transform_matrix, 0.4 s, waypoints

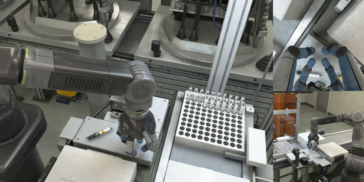R 35 -465 900, 0 0 -100, 10 99 0, 27, tips 0 -22 146, 21 0 147, 0 22 147, -21 0 147. Camera -413 -591 1568, 69 20 -69, 28 -96 1
matrix: -0.995 0.100 0.001 0.035 0.100 0.995 -0.004 -0.465 -0.002 -0.004 -1.000 0.900; gripper: 0.027; thumb: 0.000 -0.022 0.146; index: 0.021 0.000 0.147; middle: 0.000 0.022 0.147; ring: -0.021 0.000 0.147

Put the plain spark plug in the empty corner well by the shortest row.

matrix: -0.958 0.287 -0.002 0.115 0.287 0.958 -0.002 -0.421 0.002 -0.003 -1.000 0.954; index: 0.022 0.000 0.147; ring: -0.022 0.000 0.147
